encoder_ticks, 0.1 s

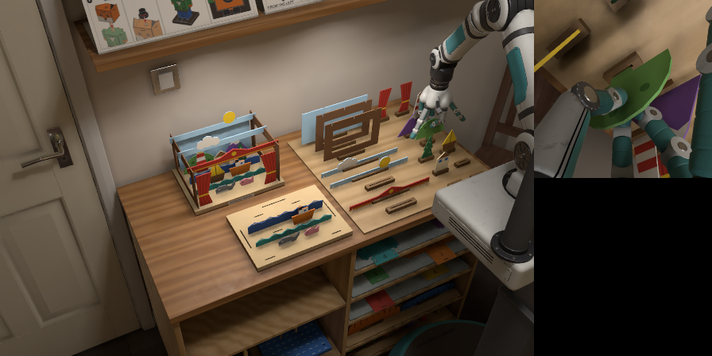R joints 17 45 96 0 39 -17, 602 -163 94, 0 0 -100, 100 0 0, 1, tips 0 -7 145, 102 -33 138, 6 7 148, -6 7 148, -105 -34 136. Torso joints 743. Base. Camera -556 977 1213, 69 -31 -66, -44 -90 -3
2239,2555,3139,2050,2494,1855,1,0,-7,145,102,-33,138,6,7,148,-6,7,148,-105,-34,136,743,0,0,2048

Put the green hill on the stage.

2216,2507,3163,2049,2519,1879,0,0,1,141,101,-33,139,-2,-2,141,2,-3,141,-101,-32,139,743,0,0,2048
